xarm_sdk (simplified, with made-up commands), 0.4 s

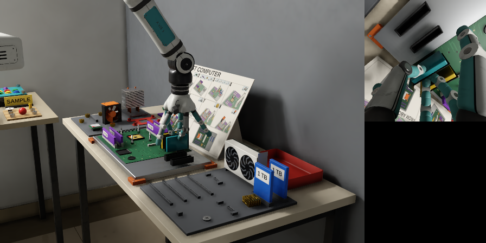R 655 -85 81, -2 2 -100, 15 99 2, 7, tips 0 -11 145, 89 -29 145, 6 10 145, -5 10 146, -100 -33 140. Base. Camera -169 -1200 555, 58 76 -29, 80 -60 0
arm.set_servo_cartesian([655.2, -85.2, 81.0, 179.0, -1.5, 171.3])
arm.set_gripper_position(37)
arm.move_thumb(0.0, -10.8, 144.6)
arm.move_index(89.3, -29.0, 145.2)
arm.move_middle(6.3, 10.3, 145.3)
arm.move_ring(-5.1, 10.3, 145.5)
arm.move_little(-100.0, -32.9, 139.9)
base.move(0.0, 0.0, 0.0)

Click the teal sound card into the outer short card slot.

arm.set_servo_cartesian([655.2, -84.3, 85.0, 179.0, -2.0, 171.4])
arm.set_gripper_position(19)
arm.move_thumb(0.0, -11.1, 144.7)
arm.move_index(89.0, -28.8, 145.4)
arm.move_middle(6.9, 9.8, 145.4)
arm.move_ring(-5.3, 10.4, 145.7)
arm.move_little(-99.4, -32.5, 140.7)
base.move(0.2, 0.0, 0.0)
